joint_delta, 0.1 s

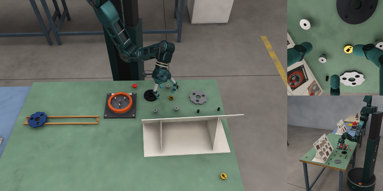R joints -81 20 106 -45 -114 -101, 217 399 905, 4 19 -98, -95 30 2, 76, tips 0 -53 153, 37 22 153, -37 22 153. Torso joints 683. Base. Camera 1004 634 1859, -58 -26 -77, -37 93 -4

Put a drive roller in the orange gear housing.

R418526441507502500480t500511500i489494500m511494500
